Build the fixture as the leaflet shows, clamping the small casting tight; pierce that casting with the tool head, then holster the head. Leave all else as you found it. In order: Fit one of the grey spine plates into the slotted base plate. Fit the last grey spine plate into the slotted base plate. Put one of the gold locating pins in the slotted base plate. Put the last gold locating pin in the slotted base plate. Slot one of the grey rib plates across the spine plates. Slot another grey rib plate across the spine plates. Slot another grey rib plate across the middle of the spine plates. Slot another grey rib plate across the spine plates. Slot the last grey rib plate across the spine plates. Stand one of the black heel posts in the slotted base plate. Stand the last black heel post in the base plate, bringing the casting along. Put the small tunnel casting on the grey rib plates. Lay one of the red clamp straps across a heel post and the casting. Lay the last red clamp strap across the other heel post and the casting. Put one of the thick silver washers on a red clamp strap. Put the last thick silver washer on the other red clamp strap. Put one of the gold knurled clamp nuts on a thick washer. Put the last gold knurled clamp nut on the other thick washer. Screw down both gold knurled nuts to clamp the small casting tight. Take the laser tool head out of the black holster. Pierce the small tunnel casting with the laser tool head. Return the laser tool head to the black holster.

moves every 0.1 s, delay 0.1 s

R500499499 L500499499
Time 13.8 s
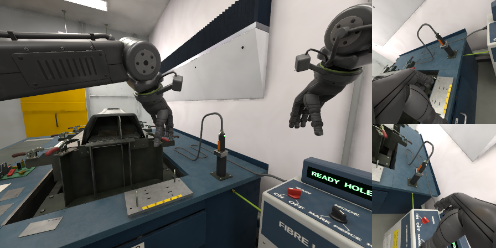C508 R573513336500600500522500598080t513490603i518589604m503590605r489590602l476588586e582500246 L486522345500600500478500402080t513510603i518411604m503410605r489410602l476412586e425501276 E512508

R500498499 L500498499
R499494499e500494501 L500494499e501494501
R499487499e500488501 L500487499e500488501
R499480498e500480500 L499480499e500480501
R500474498e499476501 L499474498e501476501
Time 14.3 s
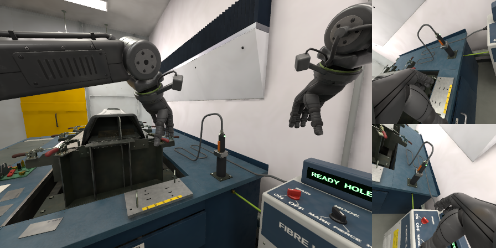C508 R573513336500600500522500598080t513490603i518589604m503590605r489590602l476588586e582499246 L486521345500600500478500402080t513510603i518411604m503410605r489410602l476412586e425500276 E512508

R500468498e498474503 L500468499e502474501
R500468499e498474504 L500468499e503473501
R500470499e499474503 L500470499e502474501
R500473499e499474502 L500473499e501474501
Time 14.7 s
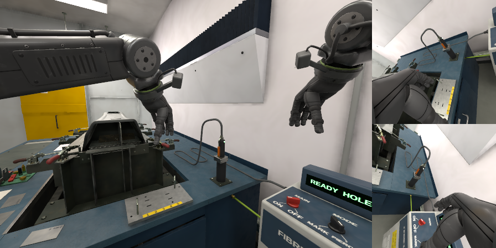C508 R573511336500600500522500598080t513490603i518589604m503590605r489590602l476588586e582499246 L486520345500600500478500402080t513510603i518411604m503410605r489410602l476412586e425500276 E512508

R500473499e499474501 L500473498e501474501
R500472499e499474502 L500473498e501474501
R500474499e500474501 L500474499e500474501
R500474499e501474501 L500474499e500474501
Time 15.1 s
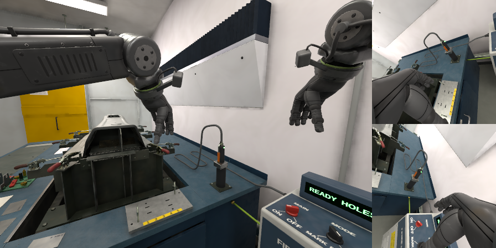C508 R573511336500600500522500598080t513490603i518589604m503590605r489590602l476588586e581499247 L486520345500600500478500402080t513510603i518411604m503410605r489410602l476412586e425500276 E512508

R500474499e501474501 L499474499e500474501
R499473499e500474501 L499473499e500474501
R499473498e500474501 L499472499e501474501
R499474498e500474501 L500473499e501474501
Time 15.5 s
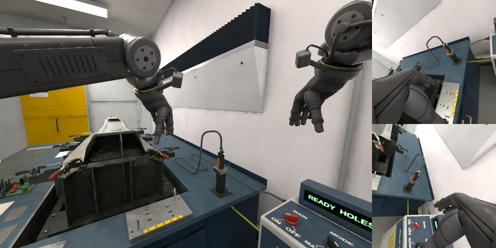C508 R573511336500600500522500598080t513490603i518589604m503590605r489590602l476588586e582499246 L486520345500600500478500402080t513510603i518411604m503410605r489410602l476412586e425500276 E512508

R500473498e500474501 L500473498e501474501
R500473499e500474501 L500474498e500474501
R500473499e500474501 L500474499e500474501
R500476499e501474500 L500476499e500474501
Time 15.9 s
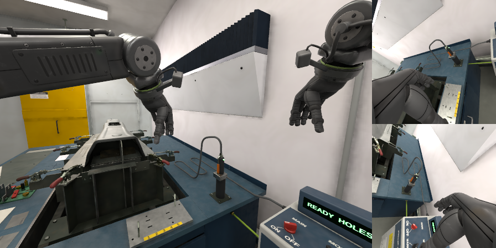C508 R573511336500600500522500598080t513490603i518589604m503590605r489590602l476588586e582499246 L486520345500600500478500402080t513510603i518411604m503410605r489410602l476412586e425500276 E512508

R500481499e502476499 L500481499e499476501
R500488499e502484499 L500488499e499484500
hold
hold
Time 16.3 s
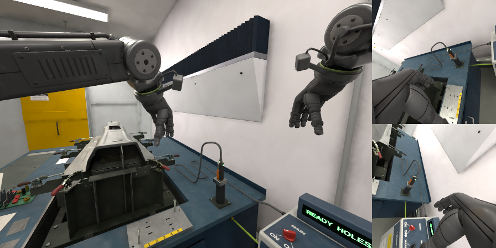C508 R573513336500600500522500598080t513490603i518589604m503590605r489590602l476588586e582500246 L486522345500600500478500402080t513510603i518411604m503410605r489410602l476412586e425501276 E512508

hold
hold
B501503506
B503509517
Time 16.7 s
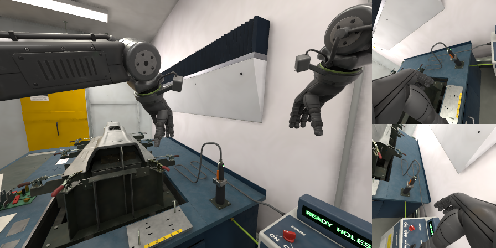C508 R573513336500600500522500598080t513490603i518589604m503590605r489590602l476588586e582500246 L486522345500600500478500402080t513510603i518411604m503410605r489410602l476412586e424501276 E512508

L497499499 B506515530
B508521542
B509527552
B510532561
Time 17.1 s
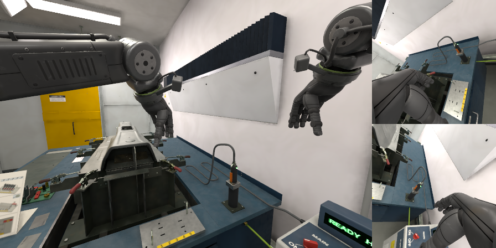C508 R573513336500600500522500598080t513490603i518589604m503590605r489590602l476588586e579500249 L485522345500600500479500402080t513510603i518411604m503410605r489410602l476412586e421501276 E512508

B511535568
B512537573
B513539576
B513540578
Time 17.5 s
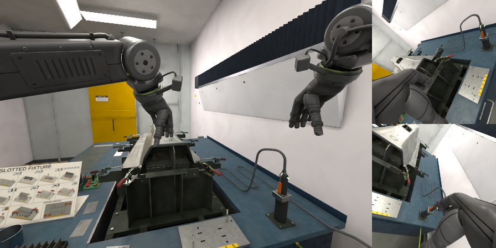C508 R573513336500600500522500598080t513490603i518589604m503590605r489590602l476588586e579500249 L486522345500600500478500402080t513510603i518411604m503410605r489410602l476412586e421501275 E512508

B512540577
B512538573
B511535568
B510531561
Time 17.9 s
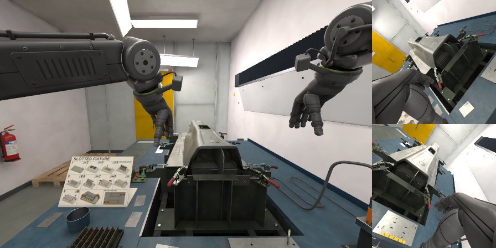C508 R573513336500600500522500598080t513490603i518589604m503590605r489590602l476588586e580500248 L486522345500600500478500402080t513510603i518411604m503410605r489410602l476412586e422501274 E512508

B509526551
B507521541
B505515529
B503508517
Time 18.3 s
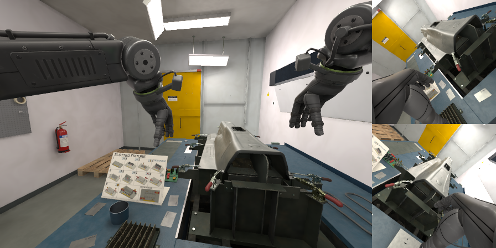C508 R573513336500600500522500598080t513490603i518589604m503590605r489590602l476588586e582500246 L486522345500600500478500402080t513510603i518411604m503410605r489410602l476412586e424501275 E512508

hold
hold
hold
hold
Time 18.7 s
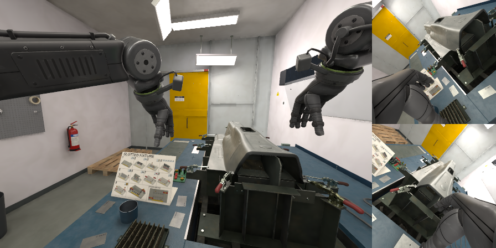C508 R573513336500600500522500598080t513490603i518589604m503590605r489590602l476588586e582500246 L486521345500600500478500402080t513510603i518411604m503410605r489410602l476412586e425501276 E512508

hold
hold
hold
hold
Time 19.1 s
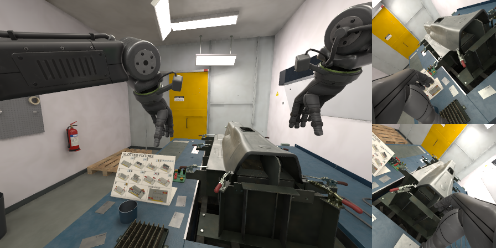C508 R573513336500600500522500598080t513490603i518589604m503590605r489590602l476588586e582500246 L486522345500600500478500402080t513510603i518411604m503410605r489410602l476412586e425501276 E512508

E501501
E514514
E539541
E566569
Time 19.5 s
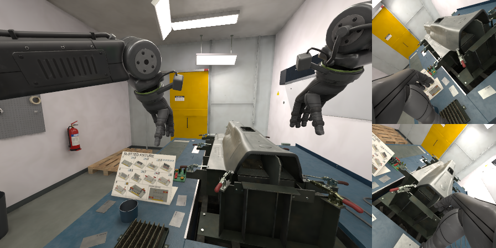C510 R576512334500600500525500597080t513490603i518589604m503590605r489590602l476588586e583499243 L489521345500600500476500403080t513510603i518411604m503410605r489410602l476412586e426500278 E514510

E580584
E573577
E548550
hold
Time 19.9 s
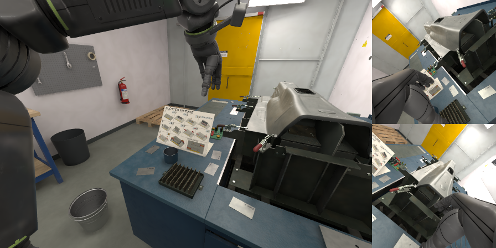C528 R605506307500600500553500585080t513490603i518589604m503590605r489590602l476588586e583492218 L525514344500600500447500415080t513510603i518411604m503410605r489410602l476412586e445493299 E531528

hold
hold
hold
hold
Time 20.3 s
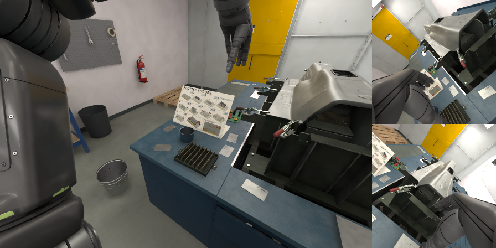C531 R608504301500600500557500582080t513490603i518589604m503590605r489590602l476588586e583491214 L531513343500600500443500418080t513510603i518411604m503410605r489410602l476412586e448492302 E534531

hold
L499500499
L500506501500501501500
L501520505499503502500e500509514
L503540510497506504500e499518526
L503561513496509506500e497529538
L502580514495512506500e493541547
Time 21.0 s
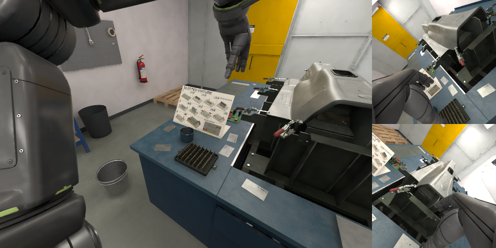C531 R609504301500600500557500582080t513490603i518589604m503590605r489590602l476588586e583491215 L532521345497600498440497420080t513510603i518411604m503410605r489410602l476412586e448497310 E534531

L499594510495516506500e489553552
L494603504495518504500e483565552
L489605495496519501500e477573546
L484600487497518498500e471579537
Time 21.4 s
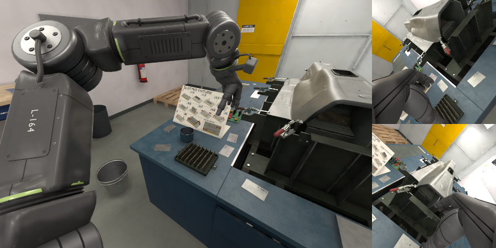C531 R608505301500600500557500582080t513490603i518589604m503590605r489590602l476588586e582491214 L531554348489599494427488433080t513510603i518411604m503410605r489410602l476412586e443518326 E534531

L479591479499516496500e465578525
L475579475500514494500e462574513
L473566472502512493500e459563501
L473552472503510493500e461551493
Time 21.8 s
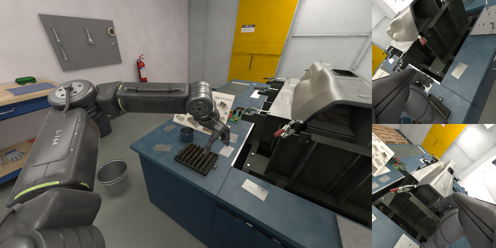C531 R608505301500600500557500582080t513490603i518589604m503590605r489590602l476588586e583491214 L526582343492599495416490447080t513510603i518411604m503410605r489410602l476412586e434537333 E534531

L476539474503508494500e466539489
L480527479503506496500e473528489
L486517484502504497500e481518491
L492509491e491511495
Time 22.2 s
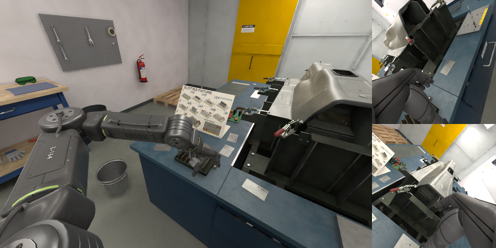C531 R608504301500600500557500582080t513490603i518589604m503590605r489590602l476588586e583491215 L517598334499600500410499457080t513510603i518411604m503410605r489410602l476412586e420554329 E534531

hold
L499501498
hold
hold
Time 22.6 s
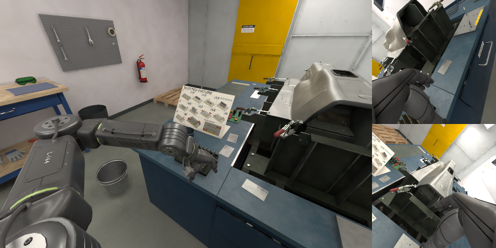C531 R608505301500600500557500582080t513490603i518589604m503590605r489590602l476588586e583491214 L515600333500600500409500458080t513510603i518411604m503410605r489410602l476412586e419556328 E534531

hold
hold
L500499498
hold
L500498498
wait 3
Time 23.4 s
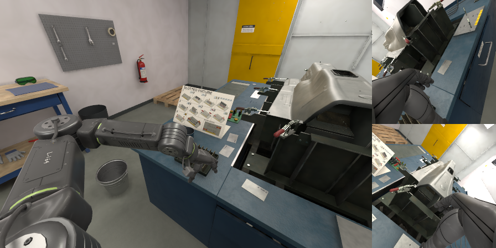C531 R608505301500600500557500582080t513490603i518589604m503590605r489590602l476588586e583491214 L515600333500600500409500458080t513510603i518411604m503410605r489410602l476412586e419555328 E534531

hold
Lr500501500
Li501500500m501500500r500517501l501507503
Li502500500r501544489l503531505
Lm502500500r502553464l506551488
Lr502536457l505545464
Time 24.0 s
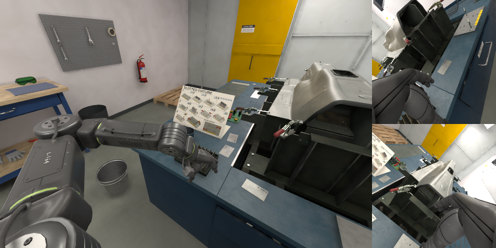C531 R608505301500600500557500582080t513490603i518589604m503590605r489590602l476588586e583491214 L515600333500600500409500458080t513510603i519411604m505410605r490455590l477445590e419555328 E534531

Ll505522461
Ll501503477
Ll500499493
Lr500499496l500500497
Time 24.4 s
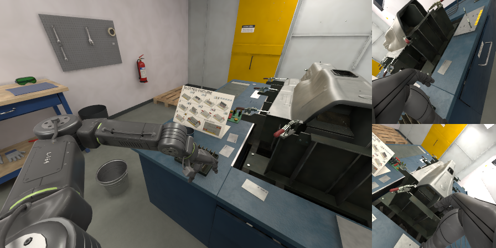C531 R608505301500600500557500582080t513490603i518589604m503590605r489590602l476588586e583491214 L515600333500600500409500458080t513511603i520411604m505410605r492467559l483467552e419555328 E534531

R498502501501500502500 Lr500500498l500500499
R495507507504501506500 Lr500500498l500500499
R489513515508502514500 Lr500500499
R481520524512504523500
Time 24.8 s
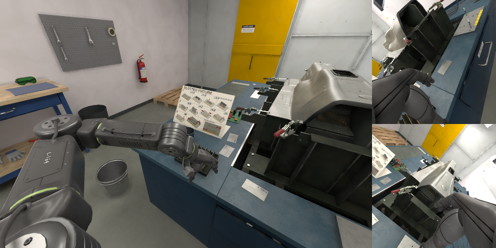C531 R607507304493600504558501582080t513490603i518589604m503590605r489590602l476588586e584492215 L515600333500600500409500458080t513511603i520411604m505410605r492467557l482467550e419555328 E534531

R473525532515506533500
R465528537517510544500
R460526539518514556500
R457521538516519568500
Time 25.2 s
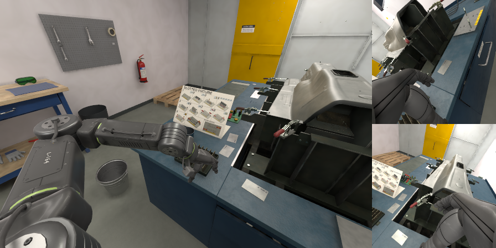C531 R594515317452584524563514577080t513490603i518589604m503590605r489590602l476588586e592498216 L515600333500600500409500458080t513511603i520411604m505410605r492467556l482467550e419555328 E534531

R460514534512525579500
R469507529506529590500
R483503524499533599500
R502505518492535607500
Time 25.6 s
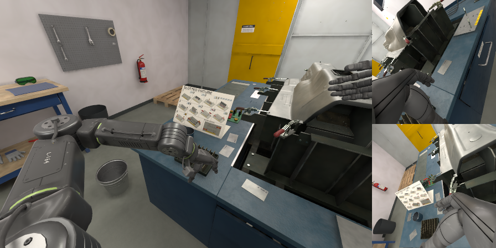C531 R581516330416507554545565561080t513490603i518589604m503590605r489590602l476588586e604509216 L515600332500600500409500458080t513511603i520411604m505410605r492467556l482467550e419555328 E534531

R521514512484536613500
R536529504478537617500
R545549495473536618500
R546569484470536617500e526553480
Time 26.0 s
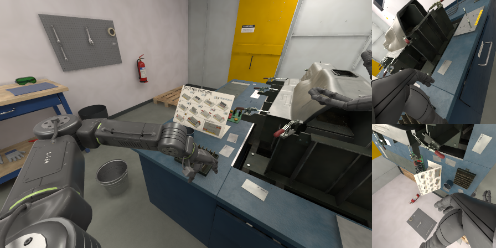C531 R593522334490448585455579542080t513490603i518589604m503590605r489590602l476588586e615525212 L515600332500600500409500458080t513511603i520411604m505410605r492467556l482467550e419555328 E534531

R540586473468536613500
R528595461468538607500
R514600451468539600500
R500598442468540591500
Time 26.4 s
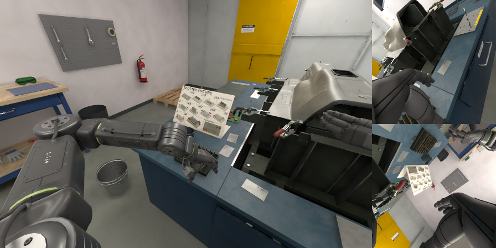C531 R607555323558521579419502559080t513490603i518589604m503590605r489590602l476588586e621542204 L515600332500600500409500458080t513511603i520411604m505410605r492467556l482467550e419555328 E534531

R488591436468540580500
R480579433469539569500
R475566434470537558500
R474553439472534547500e499515481
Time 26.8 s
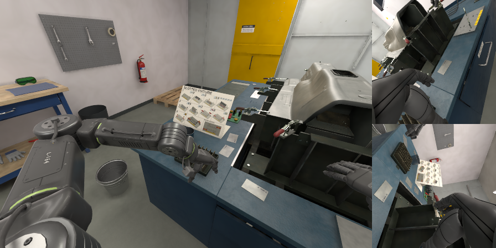C531 R601587299534587534469476592080t513490603i518589604m503590605r489590602l476588586e622551194 L515600333500600500409500458080t513511603i520411604m505410605r492467556l482467550e419555328 E534531

R476540446475529537500e499514483
R480529456479523527500e499511488
R485519467485516518500
R490511480490510511500
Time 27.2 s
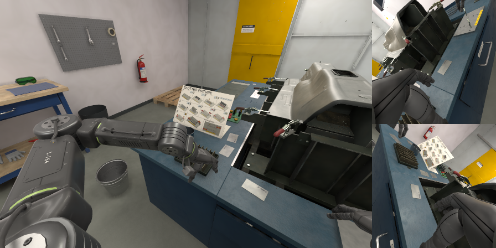C531 R593599282504600504504495600080t513490603i518589604m503590605r489590602l476588586e621555188 L515600333500600500409500458080t513511603i520411604m505410605r492467556l482467550e419555329 E534531

R494505490
hold
R499499499
hold
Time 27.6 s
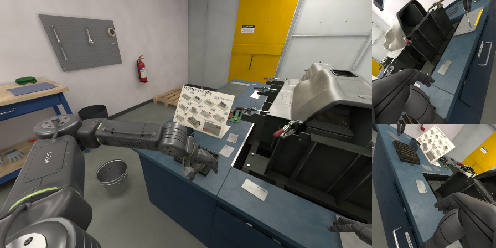C531 R591600280500600500509500600080t513490603i518589604m503590605r489590602l476588586e621555188 L515600333500600500409500458080t513511603i520411604m505410605r492467556l482467550e419555329 E534531

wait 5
R499499499
hold
hold
hold
hold
Ri501500500r500491501l500498501
Rm501500500r500464495l502480506
Ri502500500m502500500r502446473l505455497
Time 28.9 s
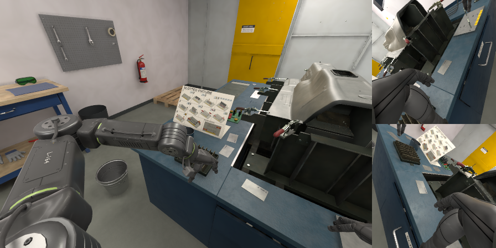C531 R591600280500600500508500600080t513490603i518589604m503590605r489584603l477586587e621555188 L515600333500600500409500458080t513511603i520411604m505410605r492467556l482467550e419555329 E534531

Rr502457456l506449473
Rr502481461l504468460
Rl501490469
Rl500500488
